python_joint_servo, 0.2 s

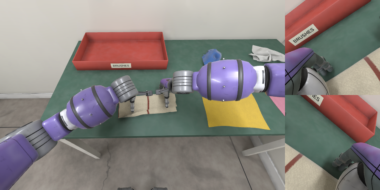R joints 96 40 -109 104 35 -55 81, 493 -108 31, -8 -1 -100, 99 13 -8, 96, tips 15 -9 124, 21 102 125, 4 102 126, -12 102 122. L joints 55 25 -59 105 12 -88 67, 470 54 30, -9 -1 -100, -99 -14 9, 96, tips 15 9 124, 21 -102 125, 4 -102 125, -13 -103 121. Torso joints 470. Base. Head 0 55. Camera 139 0 548, 57 0 -82, 0 -100 0
right.servo_j([1.680, 0.691, -1.911, 1.820, 0.609, -0.967, 1.417])
right.gripper.move(0.096)
right.move_thumb(0.015, -0.009, 0.124)
right.move_index(0.021, 0.102, 0.125)
right.move_middle(0.004, 0.102, 0.126)
right.move_ring(-0.012, 0.102, 0.122)
left.servo_j([0.960, 0.428, -1.038, 1.832, 0.209, -1.544, 1.172])
left.gripper.move(0.096)
left.move_thumb(0.015, 0.009, 0.124)
left.move_index(0.021, -0.102, 0.125)
left.move_middle(0.004, -0.102, 0.125)
left.move_ring(-0.013, -0.103, 0.121)
torso.move(0.470)
base.move(0.000, 0.000, 0.000)
head.move(-0.002, 0.961)

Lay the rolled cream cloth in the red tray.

right.servo_j([1.678, 0.692, -1.909, 1.822, 0.598, -0.969, 1.421])
right.gripper.move(0.095)
left.servo_j([0.960, 0.427, -1.044, 1.833, 0.195, -1.547, 1.174])
left.move_index(0.021, -0.101, 0.125)
left.move_middle(0.004, -0.103, 0.125)
left.move_ring(-0.013, -0.103, 0.122)
head.move(0.001, 0.961)
